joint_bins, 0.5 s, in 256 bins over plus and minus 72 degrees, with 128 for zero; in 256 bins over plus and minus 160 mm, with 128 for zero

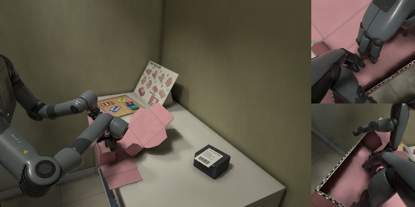R joints 32 46 -44 105 81 -65 -47, 503 -82 17, 3 2 -100, -3 100 1, 95, tips 18 -7 123, 29 104 124, 6 105 124, -18 105 121. L joints 19 13 -41 111 15 -101 52, 458 19 36, -37 -7 -92, -93 2 37, 78, tips 17 0 124, 28 -94 125, 6 -94 124, -17 -97 121. Torso joints 632. Base. Camera 326 -946 681, 39 82 -42, 91 -41 3

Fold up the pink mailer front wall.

128 128 128 128 128 128 128 247 128 127 127 128 128 128 128 128 128 128 128 128 128 128 128 128 128 128 128 228 127 131 128 129 126 127 128 123 127 128 128 128 128 128 128 128
